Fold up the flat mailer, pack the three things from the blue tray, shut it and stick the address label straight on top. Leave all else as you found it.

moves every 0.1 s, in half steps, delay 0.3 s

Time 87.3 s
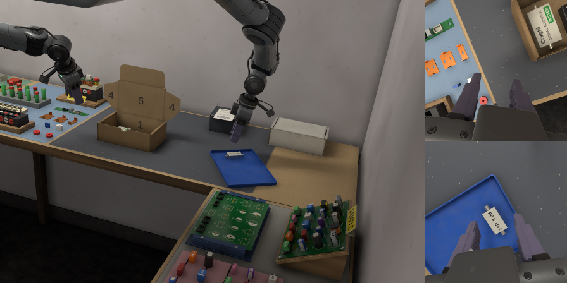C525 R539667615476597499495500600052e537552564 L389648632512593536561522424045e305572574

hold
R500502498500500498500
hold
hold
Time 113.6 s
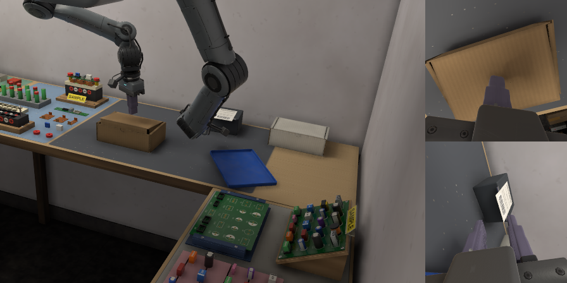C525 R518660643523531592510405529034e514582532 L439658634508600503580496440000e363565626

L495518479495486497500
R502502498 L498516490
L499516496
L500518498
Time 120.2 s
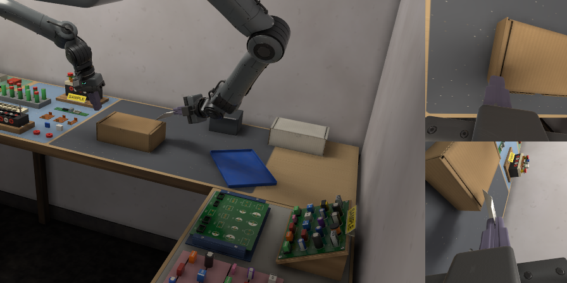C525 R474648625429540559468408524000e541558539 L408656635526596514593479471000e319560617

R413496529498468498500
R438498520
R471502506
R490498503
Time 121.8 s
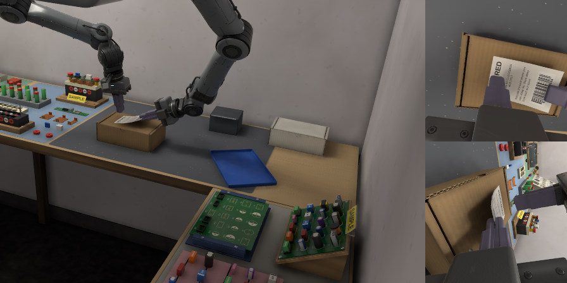C525 R449661631414542528460409513000e520568565 L432659639511598516595494469000e351568622

L515522494
R500500500 L504522499
L498518500
R498498500500498500512 L498516500
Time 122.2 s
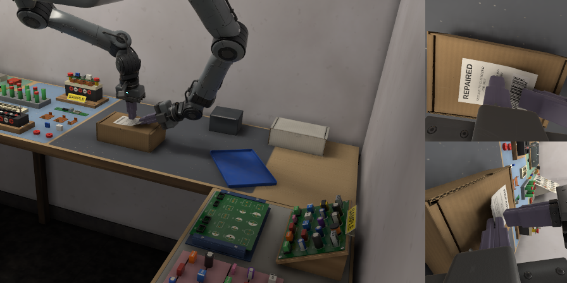C525 R449663631414542528460409513000e519568565 L440664637506599516595500469000e364570620

R498492500
R498490500 L498514498
R498488500
R502490500
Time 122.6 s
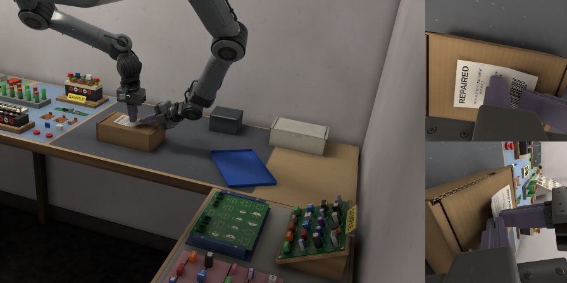C525 R449664631415544529458410513000e519568565 L440666637506599516595499469000e364570620

R519498495
R535496489
R548496483
R552500482498500500488
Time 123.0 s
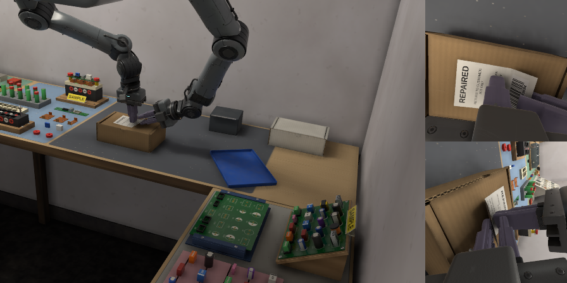C525 R449662631414542528460409513012e520567565 L440666637506599516595499469000e364570620

R540508486
R521516489
R507524493 L498510498502500500500
R502526498
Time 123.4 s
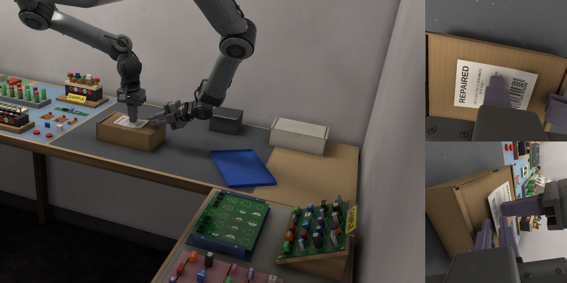C525 R459662628414543528460410514007e524566562 L440666637506599516595500469000e364570620

R498516498
hold
R498510498
hold
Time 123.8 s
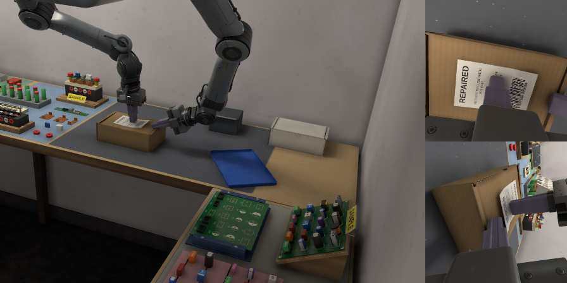C525 R460665627413542528461409513000e521568563 L440666637506598517595500469000e364570620

L498510498500500500540
L498510498500500500540
L498510498500500500540
L498510498500500500540
L503510495500500498540
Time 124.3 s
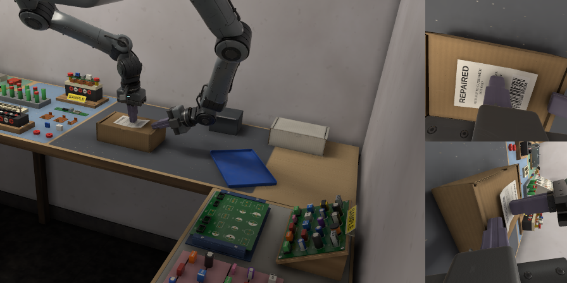C525 R460665627413541528461409513000e521568563 L440666637505598517595500469000e365570620

L507510495502500498540
L505510495502500498531
hold
hold
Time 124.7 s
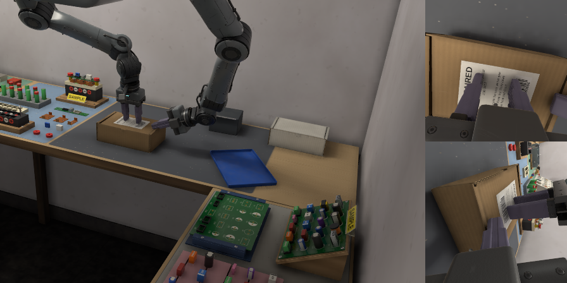C525 R460665627413541528461409513000e521568563 L441666637506598517595500469056e365570620

hold
L488510500
L488502500
L488494498500500500460
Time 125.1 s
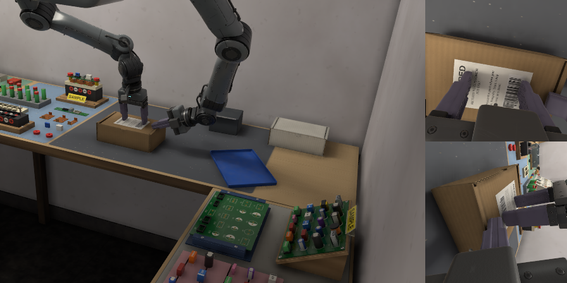C525 R460665627413541528461409513000e521568563 L442666637506598517595500469071e365570620

L490492487500500500460
L493496479500500500460
L490500473500500500460
L490502475
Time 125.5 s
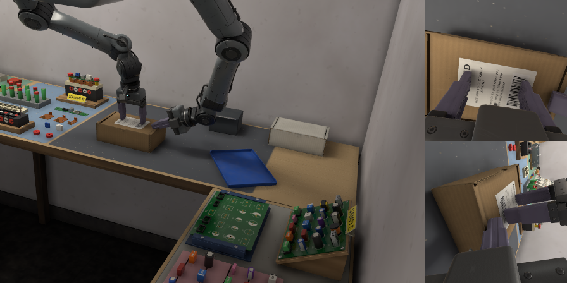C525 R460665627413541528461409513000e521568563 L440665636505598517595500469072e363571620

L493508483500500500460
L497510494500500500464
L498510500
L498510500500500500540
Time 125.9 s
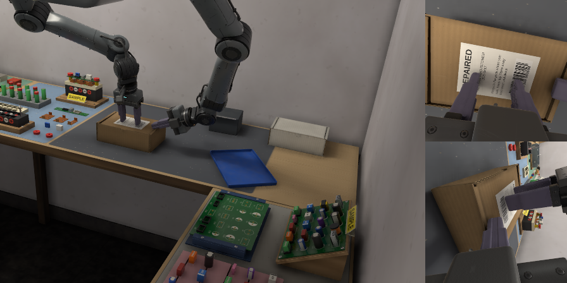C525 R460665627413541528461409513000e521568563 L438666631506598517595500469035e361572618

hold
L496510501
hold
L486510504500500502500
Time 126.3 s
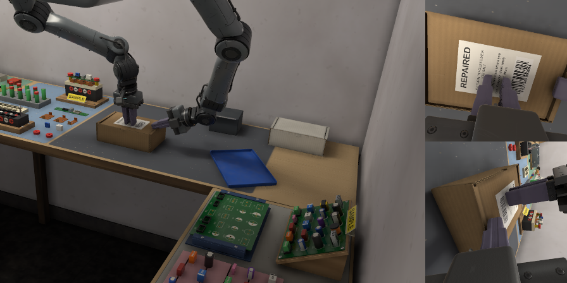C525 R460665627413541528461409513000e521568563 L439666631506598517595500469019e361572618

hold
hold
hold
hold
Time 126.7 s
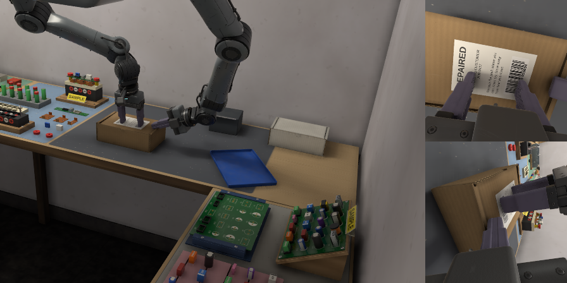C525 R460665627413541528461409513000e521568563 L440666631506598517595500469071e362572618

L490502502
L491494505500500500460e495494509
L503490522500500500460e506488513
L517492544500500500460e520486513
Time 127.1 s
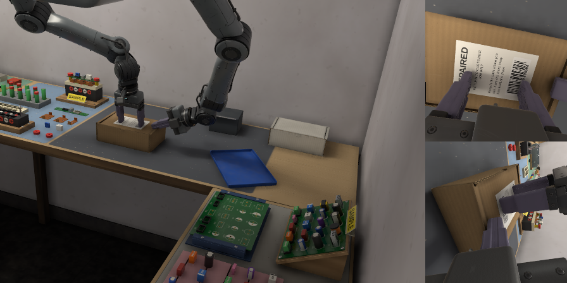C525 R460665627413541528461409513000e521568563 L439666631505598517595500469072e361572618

L518498552500500500460e526486514
L514500551500500500460e524486513
L509504531500500500465
L503508510
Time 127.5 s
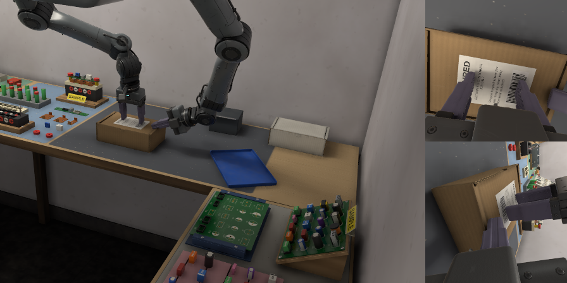C525 R460665627413541528461409513000e521568563 L441665639505598517595500469048e365570621

L500512498
L498510498500500500540
L496510499500500500540
L496510499500500500540
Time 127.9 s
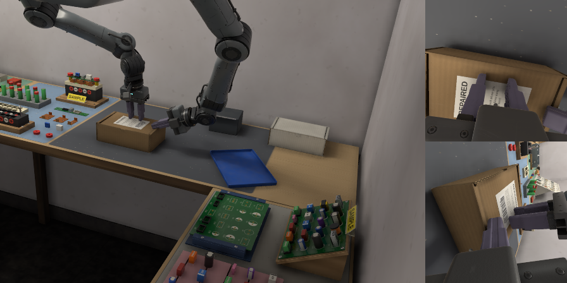C525 R460665627413541528461409513000e521568563 L442666643505598517595500469018e368569621

L496510499500500500540
L494510499500500500540
L484510502502500502540
L484512502502500502527
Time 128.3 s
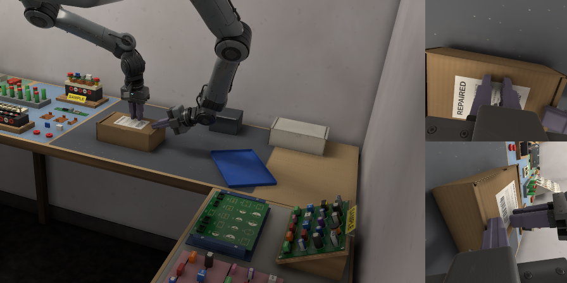C525 R460665627413541528461409513000e521568563 L444666643506598516595499469031e368569621

hold
hold
hold
R500508498 L486510500
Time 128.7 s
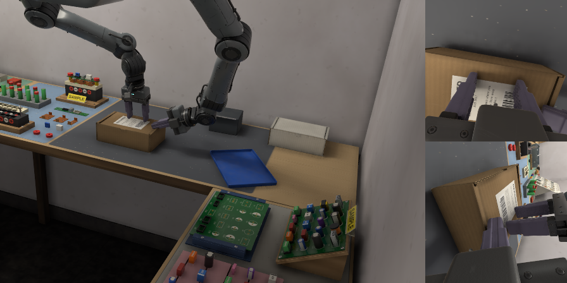C525 R460665627413541528461409513000e521568563 L444666643507598517595499469070e368569621

R500496498 L488500500
R501482496 L486484498
R517466489 L474454488504500497500
R534454483500500500540 L454432475508500497500
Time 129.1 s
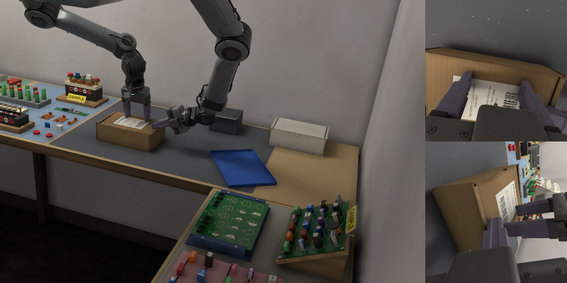C525 R460665627413542528460409513000e522568563 L442666643505598517595500469073e368569621

R547452463500500500540 L414440450510500497500e389494501
R552454442500500500540 L382458431512500496500e363490489
R554460429500500502540 L364472420514500496500e351480478
R552468427500500502540 L369476421514500496500e357462477
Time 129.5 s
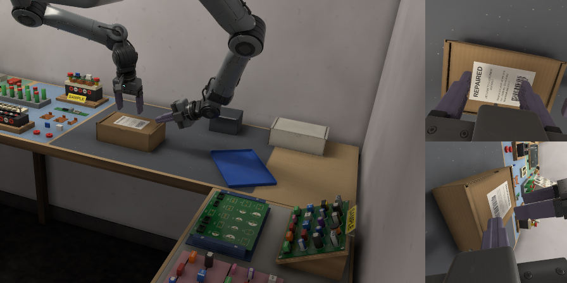C525 R466656623414543528460410514000e534560557 L432654637508597522595499469073e351568622

R541476439500500500534 L393482435512500496500e388452485
R530484455 L422488453508500499500e424454495
R517492477 L460494478e462474500
L487498494
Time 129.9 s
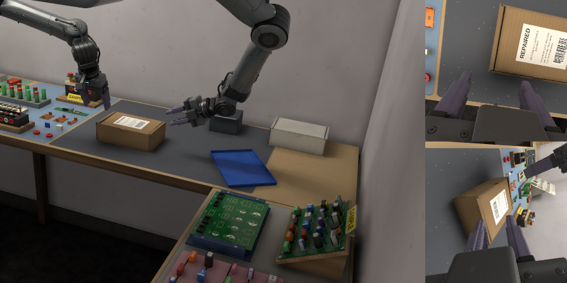C525 R477648608414543528460410514045e545551544 L405648621511594531595500469073e322561618

hold
hold
hold
hold
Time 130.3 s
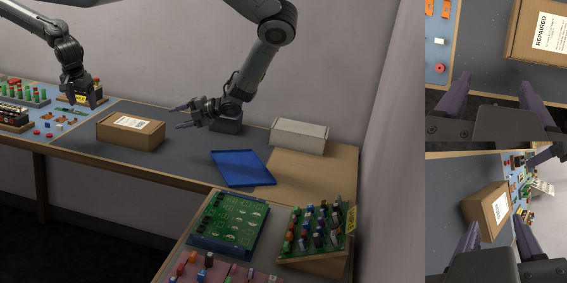C525 R480647605414543528460410514050e547549542 L399647618511594533595500469073e317558618

hold
hold
hold
hold
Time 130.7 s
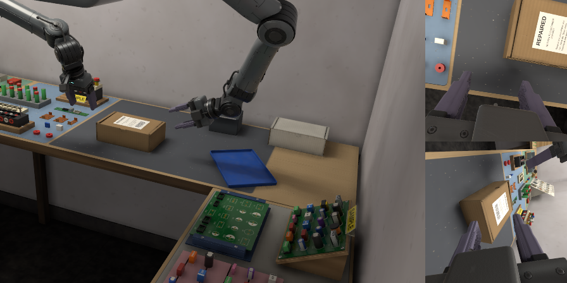C525 R479647605414542528460409514050e547549542 L400647618511594533595500469073e317558618

hold
hold
hold
hold
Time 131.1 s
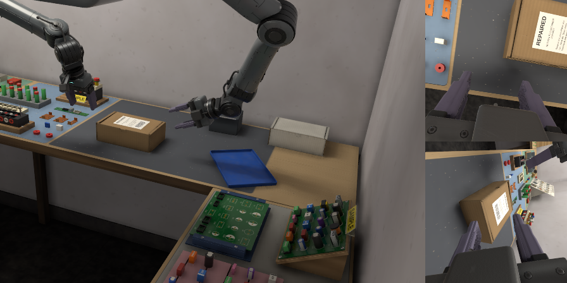C525 R479647605414543528460409514050e547549542 L400647618511594533595500469073e317558618

done
